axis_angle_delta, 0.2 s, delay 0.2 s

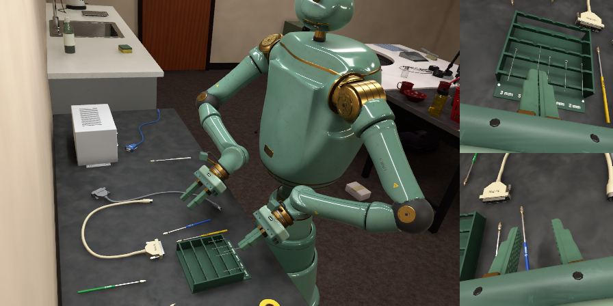R 437 39 77, 78 16 -60, 18 -98 -3, 40. L 342 270 75, 81 2 -59, 2 -100 -1, 0. Camera 760 968 816, -38 -79 -49, -92 37 11

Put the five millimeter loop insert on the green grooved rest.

right position: -0.6 -1.8 1.5; rotation: -0.39 -0.68 -0.62 0.5
left position: 0.0 0.0 0.0; rotation: -0.02 0.99 0.10 0.3
